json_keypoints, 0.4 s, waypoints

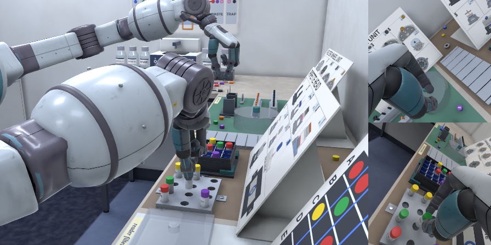R 740 133 78, 0 6 -100, 5 100 6, 1, tips 21 43 153, 24 75 155, 9 54 84. L 723 674 201, -1 0 -100, -97 25 1, 1, tips 21 -42 153, 24 -73 155, 9 -55 93. Camera 906 -564 407, -24 92 -30, 97 25 0
{"right": {"points": [739.5, 126.0, 197.5, 739.4, 122.2, 77.1, 740.4, 143.1, 78.3], "thumb": [21.1, 43.0, 152.6], "index": [23.8, 75.0, 154.5], "middle": [9.0, 53.7, 84.4]}, "left": {"points": [724.0, 674.3, 321.0, 712.9, 676.6, 201.0, 733.2, 671.3, 200.9], "thumb": [21.4, -42.5, 152.7], "index": [24.0, -73.0, 154.7], "middle": [8.9, -54.6, 93.2]}}

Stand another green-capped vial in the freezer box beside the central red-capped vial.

{"right": {"points": [732.1, 191.6, 241.7, 732.2, 188.2, 121.3, 733.1, 208.1, 122.4], "thumb": [23.1, 54.0, 149.6], "index": [25.6, 62.7, 150.8], "middle": [9.0, 53.7, 80.4]}, "left": {"points": [723.8, 674.5, 321.0, 712.8, 676.7, 201.1, 732.8, 671.5, 200.9], "thumb": [21.4, -42.2, 152.7], "index": [23.5, -73.0, 154.6], "middle": [8.9, -54.7, 93.3]}}
